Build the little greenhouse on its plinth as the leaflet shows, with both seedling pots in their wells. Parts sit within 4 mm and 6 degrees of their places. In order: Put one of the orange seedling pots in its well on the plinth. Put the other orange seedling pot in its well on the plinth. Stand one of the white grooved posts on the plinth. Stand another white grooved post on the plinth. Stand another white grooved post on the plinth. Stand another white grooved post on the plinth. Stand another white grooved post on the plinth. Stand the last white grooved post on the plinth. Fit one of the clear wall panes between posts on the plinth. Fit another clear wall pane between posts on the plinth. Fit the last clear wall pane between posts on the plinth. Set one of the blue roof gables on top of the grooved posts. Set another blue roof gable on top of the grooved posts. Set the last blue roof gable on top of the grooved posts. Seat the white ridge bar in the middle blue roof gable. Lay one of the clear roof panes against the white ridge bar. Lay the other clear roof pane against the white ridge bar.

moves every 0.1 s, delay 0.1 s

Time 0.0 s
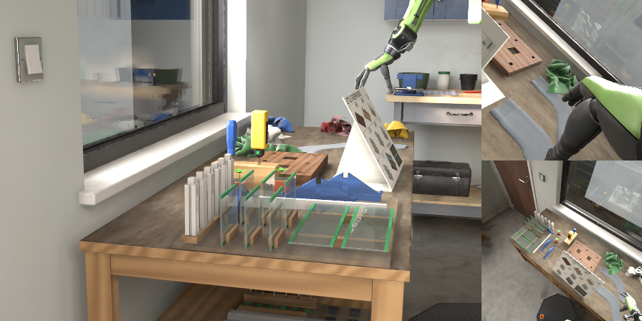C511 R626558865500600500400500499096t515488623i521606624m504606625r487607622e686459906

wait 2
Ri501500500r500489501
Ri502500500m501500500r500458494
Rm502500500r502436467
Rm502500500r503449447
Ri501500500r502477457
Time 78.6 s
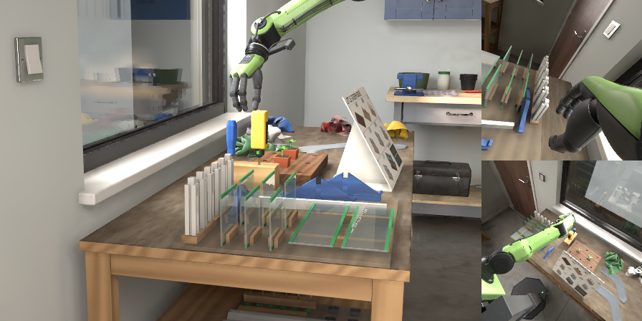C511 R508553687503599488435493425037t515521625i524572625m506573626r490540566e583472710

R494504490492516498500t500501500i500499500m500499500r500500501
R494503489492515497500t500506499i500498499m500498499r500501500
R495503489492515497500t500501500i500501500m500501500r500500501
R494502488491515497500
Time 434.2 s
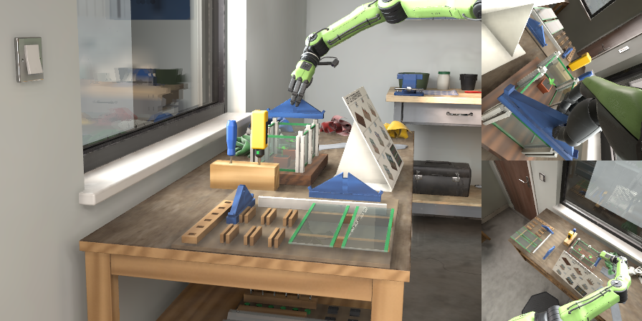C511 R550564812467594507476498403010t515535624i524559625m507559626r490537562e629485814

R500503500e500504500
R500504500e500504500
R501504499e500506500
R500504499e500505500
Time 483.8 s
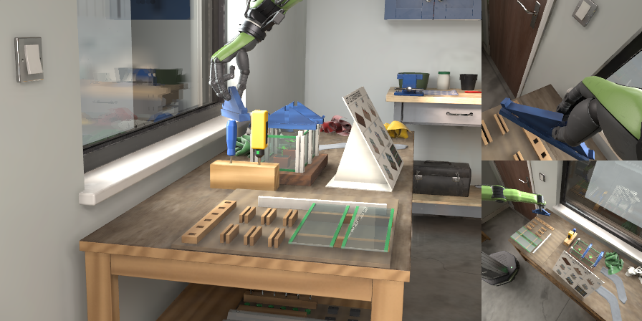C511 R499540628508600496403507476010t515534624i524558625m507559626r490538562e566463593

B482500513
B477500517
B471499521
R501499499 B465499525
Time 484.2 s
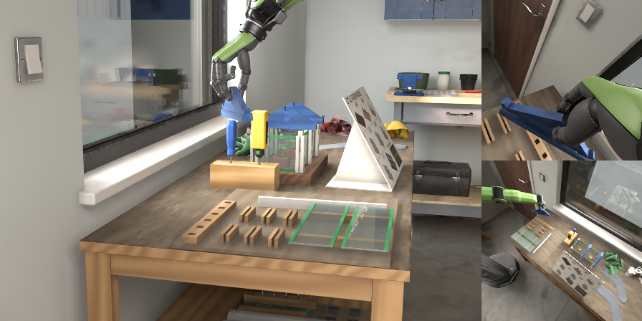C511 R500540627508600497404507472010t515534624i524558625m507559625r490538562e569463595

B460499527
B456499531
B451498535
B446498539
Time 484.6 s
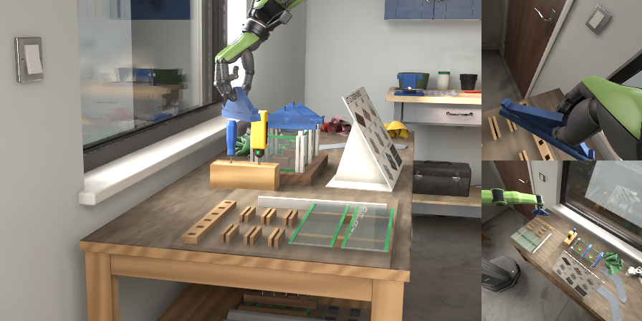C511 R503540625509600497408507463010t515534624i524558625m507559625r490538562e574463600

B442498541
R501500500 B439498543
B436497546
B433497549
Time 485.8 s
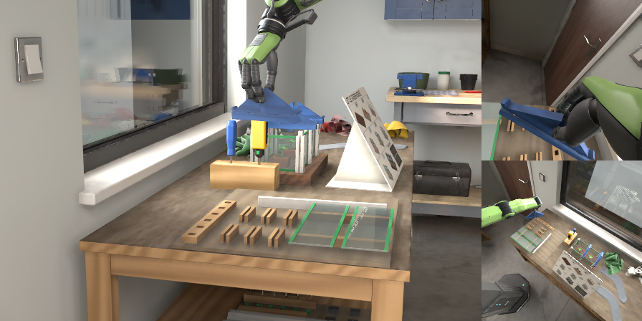C511 R518540618509600501433507426010t515534624i524558625m507559625r490538562e593463626

B428496550
B430496549
B433497547
B436497545
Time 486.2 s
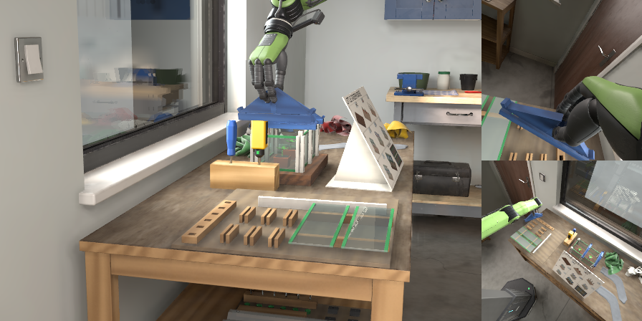C511 R523540618509600503445507417010t515534624i524558625m507559626r490538562e596463637

B439497543
B443497541
B446498537
R500500500 B451498533
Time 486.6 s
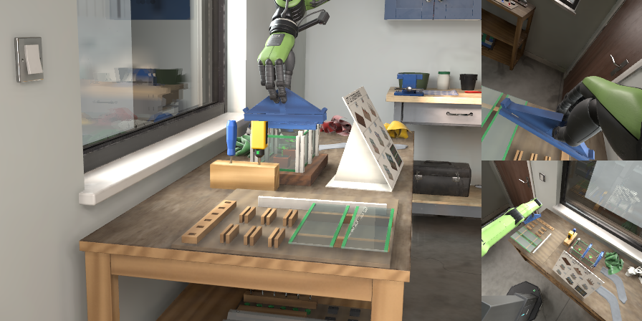C511 R528540618508600504456507411010t515534624i524558625m507559626r490538562e598463646

B455498531
B461498528
B466499523
R501499499500500500500 B471499518
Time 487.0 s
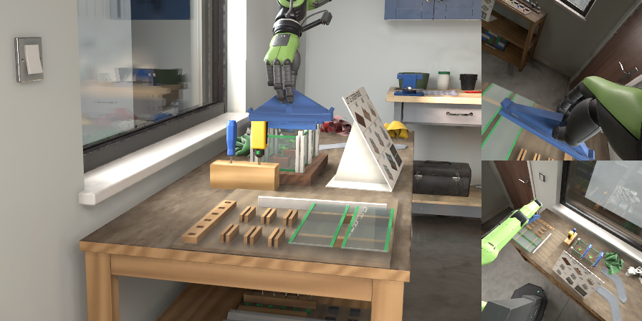C511 R531540618508600504464507407010t515534624i524558625m507559626r490538562e598463653

B477499515
B483499511
B489499506
R501500499 B494499503
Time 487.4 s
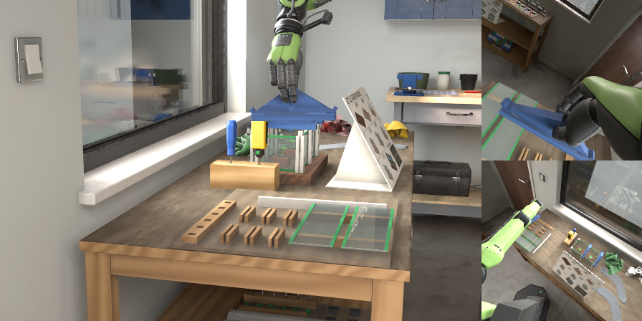C511 R532540620508600505467507406010t515534624i524558625m507559626r490538562e598463656

B494499498
B486499491
B474500479
R499499505 B462501465
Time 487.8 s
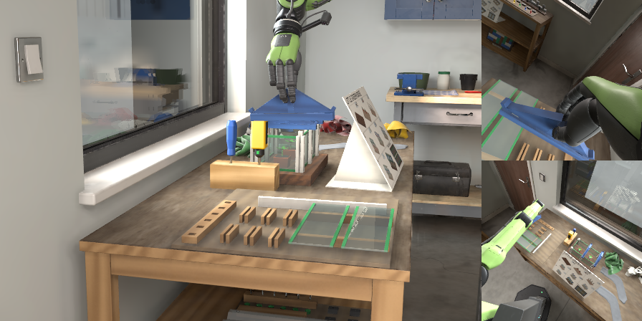C511 R530540627508600505466508406010t515534624i524558625m507559626r490538562e597463665

R499499510 B451502454
B443503448
B438503444
R501498501 B436504444
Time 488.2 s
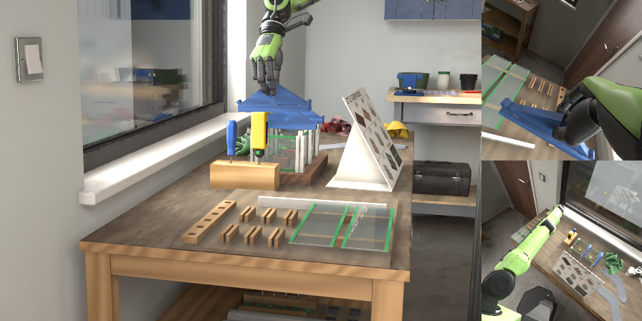C511 R521540679509600503453507412010t515534624i524558625m507559626r490538562e593463705

B436504444
B440504448
B446504454
R501499498 B454503461
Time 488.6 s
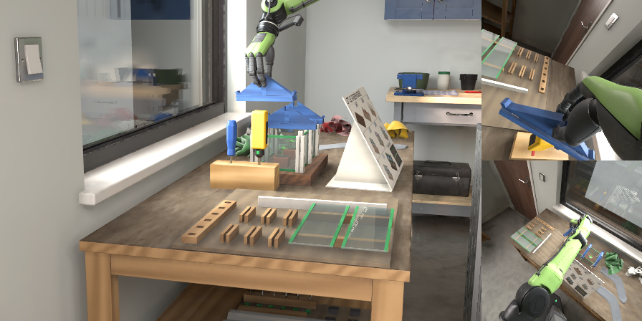C511 R520540736509600502440507420010t515534624i524558625m507559626r490538562e595463750

R501499496 B465502472
R501499494 B477502483
R500500492 B490502493
hold
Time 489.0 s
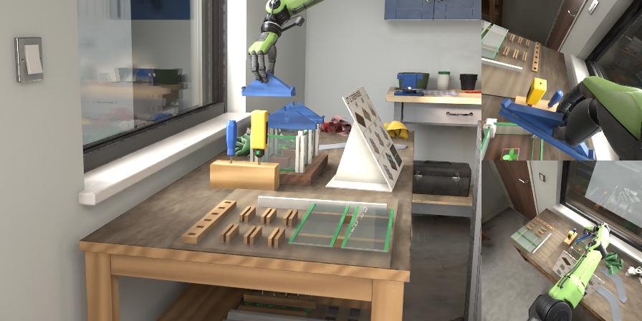C511 R523540759509600501435506424010t515534624i524558625m507559626r490538562e597463769

hold
hold
R501499502
hold
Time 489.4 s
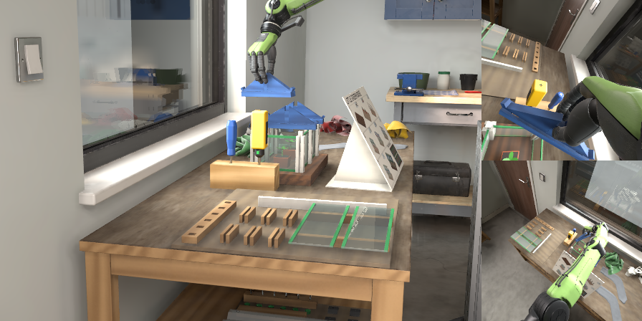C511 R522540756509600502436507424010t515534624i524558625m507559626r490538562e597463768

hold
hold
hold
R503502496500496501500 B500500500
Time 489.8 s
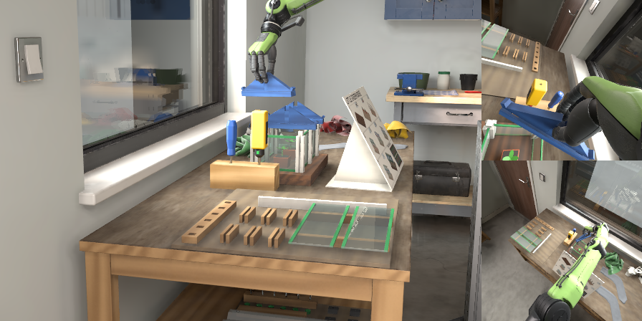C511 R522540756509600502436507424010t515534624i524558625m507559626r490538562e597463768

R507504493499492501500
R510506489499488502500
R511507486499486503500
R511508484498485503500
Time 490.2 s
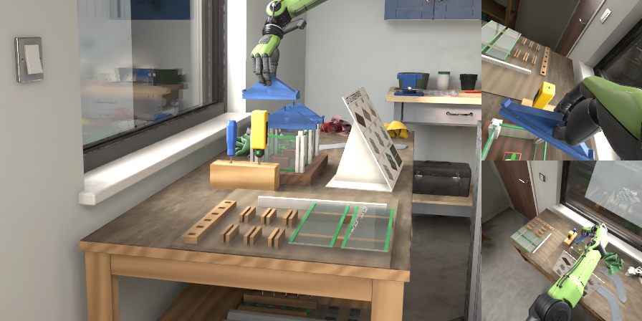C511 R526543752506600502449504414010t515534624i524558625m507559626r490538562e597464768

R511507484498485503500
R511506486497486503500
R510504488497487503500
R508503490498491502500
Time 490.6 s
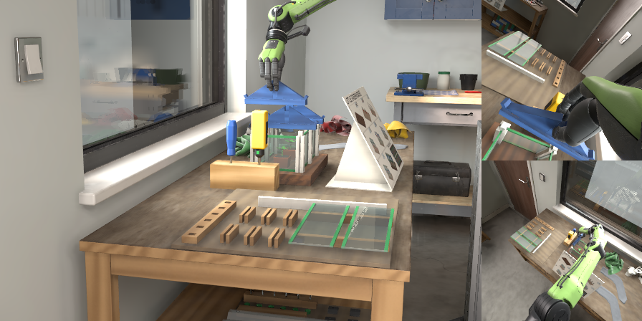C511 R530545746501600499468499405010t515534624i524558625m507559626r490538562e598465768

R505502492499494501500
R503500496499497501500
hold
hold
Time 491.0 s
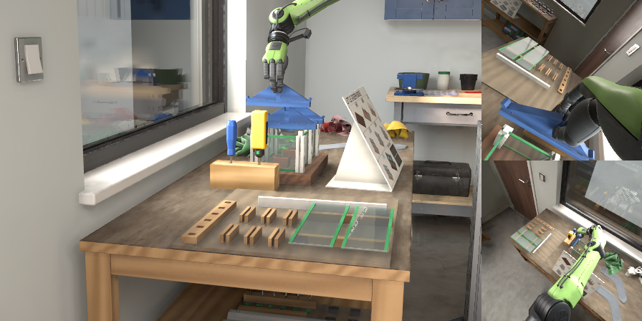C511 R531546744500600497473497404010t515534624i524558625m507559626r490538562e598465768

hold
hold
hold
R500499500
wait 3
R500504500e500504500
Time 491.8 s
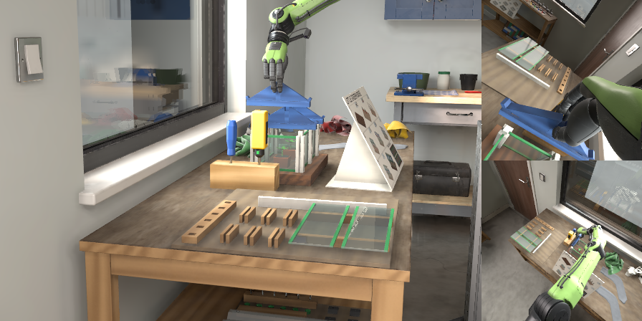C511 R531546744500600497473497404010t515534624i524558625m507559626r490538562e598465768

R500512500e500512500
R500521500e500519500
R500525500e500523500
R500526500e500523501
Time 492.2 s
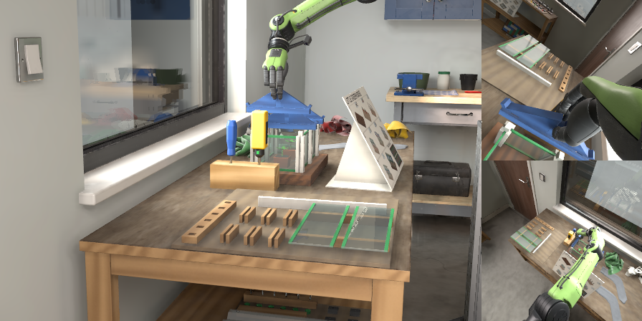C511 R531554744500600497473497404010t515534624i524558625m507559626r490538562e598473768

R500524500e500522500
R500518500e499521499
R499510500e499513498
hold
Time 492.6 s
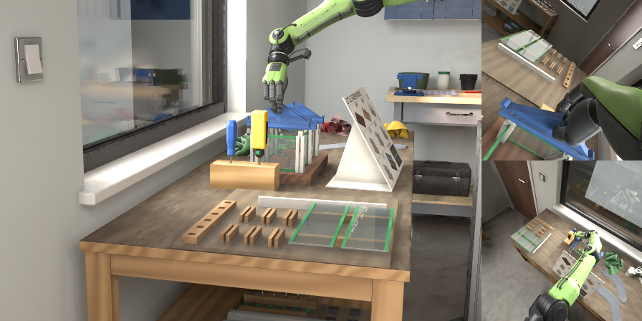C511 R531562744500600497473497404010t515534624i524558625m507559626r490538562e598481768

hold
hold
hold
R501500500
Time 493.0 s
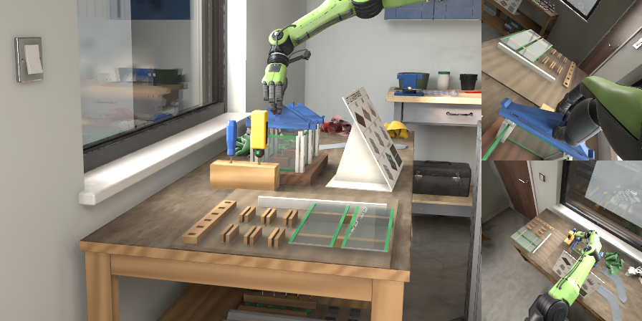C511 R531562744500600497473497404010t515534624i524558625m507559626r490538562e598481768

hold
hold
R501501500
R501502500
R500503500e500503499
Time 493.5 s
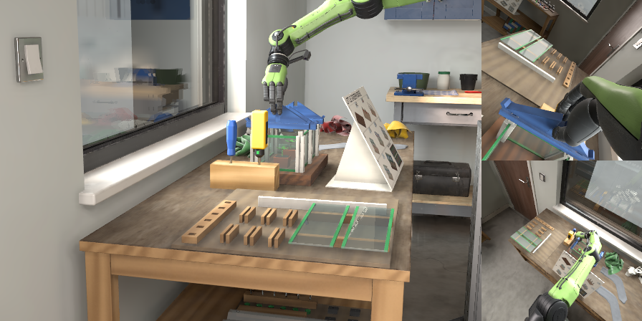C511 R531563744500600497473497404010t515534624i524558625m507559626r490538562e598482768

R500503499e499505499
R500504500e499505499
R500504500e500504499
R500504500e500505500
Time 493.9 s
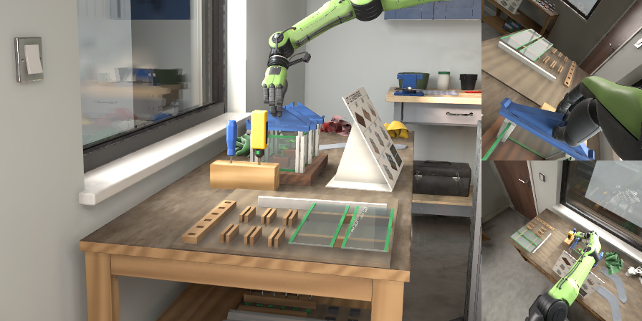C511 R531565744500600497473497404010t515534624i524558625m507559626r490538562e598484768

R500504500e500504499
R500504500e500504500
R501504500e500505500
R501503500e500504500
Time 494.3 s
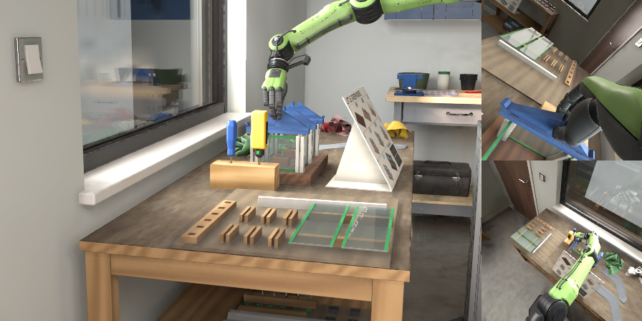C511 R531566744500600497473497404010t515534624i524558625m507559626r490538562e598486768

R501503500e500504500
R500502500e500503499
R500502500e500502499
hold
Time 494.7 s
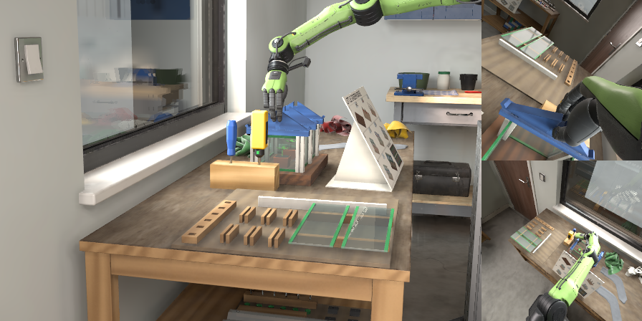C511 R531568744500600497473497404010t515534624i524558625m507559625r490538562e598487768

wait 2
Rt501507498i499496499m500497499r500499501
Rt500502500i500499500m500499500r500499500
Rt500499500i500501500m500501500r500501500
Rt500498500i500502500m500502500r500501499
Rt500497500i500504500m500504500
Rt500496500i500505500m500505500
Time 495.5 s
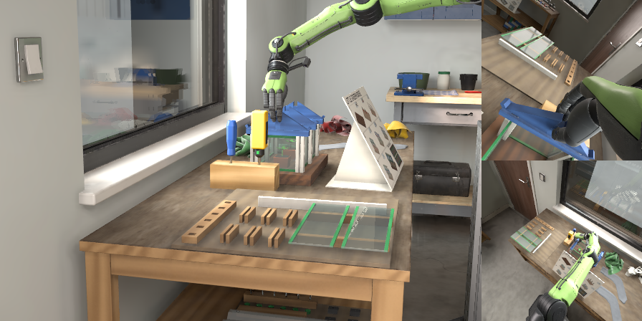C511 R531568744500600497473497404014t515532625i524560626m507560626r490538562e598487768

Ri500505500r500501502
Ri500503500r500501504
Rr500502504
hold
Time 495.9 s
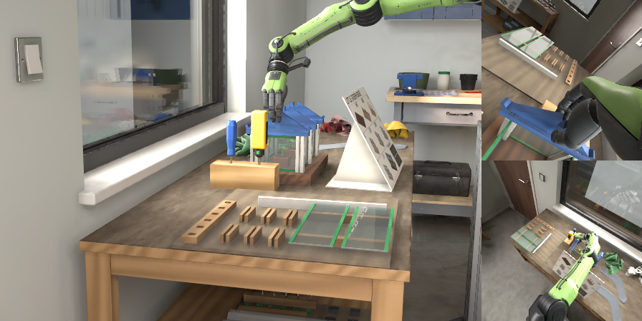C511 R531568744500600497473497404022t515528625i524565626m507565626r490539564e598487768

hold
hold
hold
R501494499e500494500
R500486499e500486500
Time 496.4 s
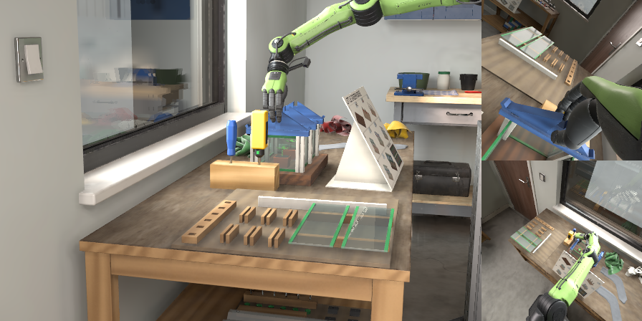C511 R531568744500600497473497404022t515528625i524565626m507565626r490540566e598486768

R501478500e499480499
R501474500e499477499
R501472500e499475499
R501475500e499476499
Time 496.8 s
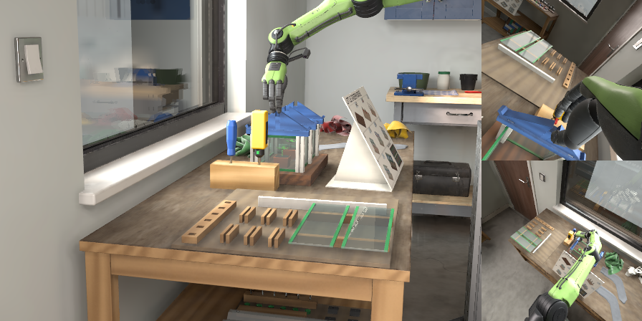C511 R531558744500600497473497404022t515528625i524565626m507565626r490540566e598477768

R501481500e500478501
R502490500e501486501
hold
R500500500
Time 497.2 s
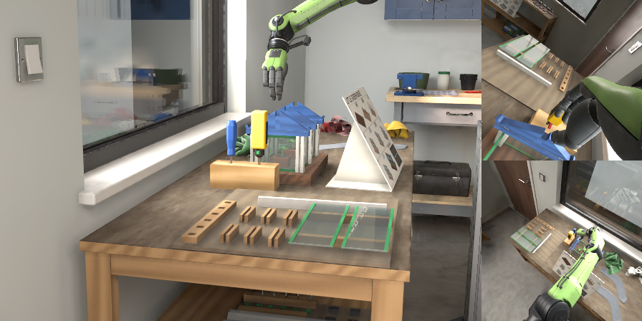C511 R531551744500600497473497404022t515528625i524565626m507565626r490540566e598470768

hold
hold
hold
B505500506
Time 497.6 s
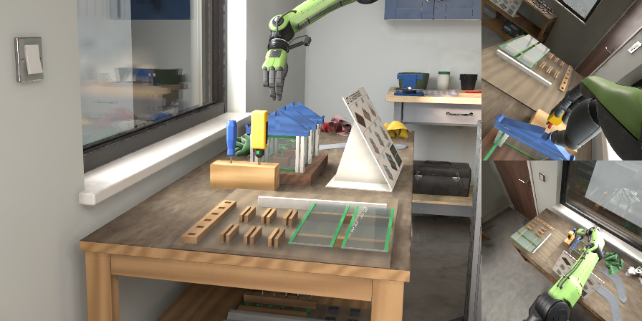C511 R531551744500600497473497404022t515528625i524565626m507565626r490540566e598471768

B518500520
R500500497501499500500 B533501538
B545502551
R500500489 B549502555
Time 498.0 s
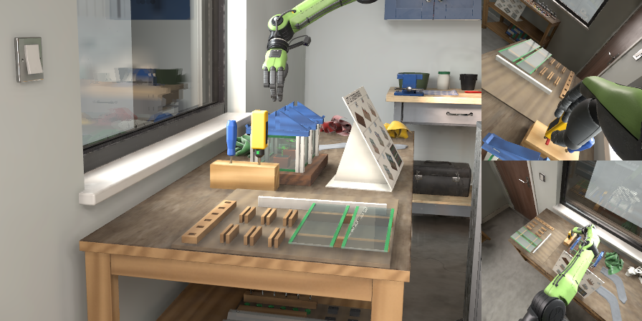C511 R530551721500600497481497402022t515528625i524565626m507565626r490540566e595470743

B546502549
B534501537
B518500520
R500499510
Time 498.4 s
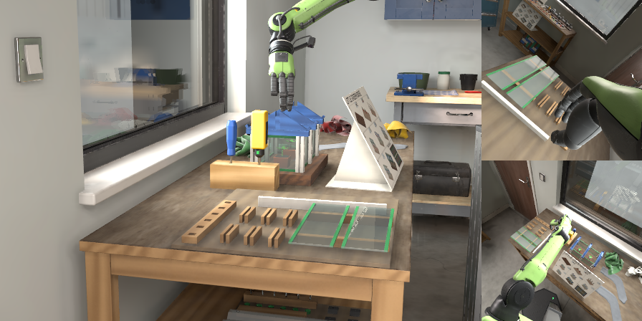C511 R534551675500600499495499400022t515528625i524565626m507565626r490540566e594470713

R499499509
hold
hold
hold
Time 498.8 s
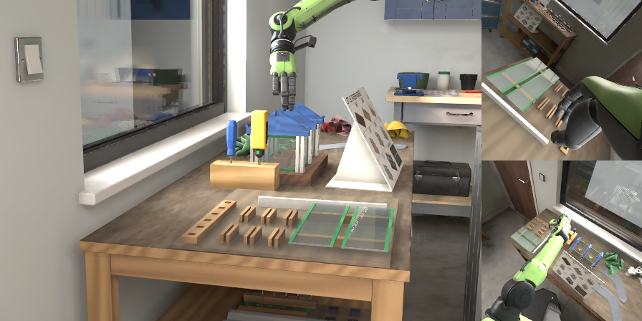C511 R534551678500600498495498400022t515528625i524565626m507565626r490540566e594470714

hold
hold
hold
hold
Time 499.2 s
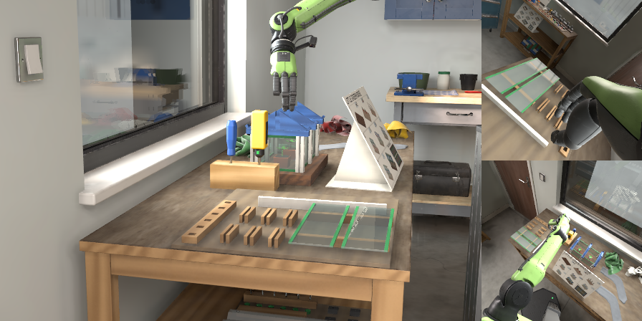C511 R534551677500600498495498400022t515528625i524565626m507565626r490540566e594470714

R506500485500503496500m500501500
R512499471500507492500t500498500i500502500m500502500
R517498463499509489500
R519497463499510488500
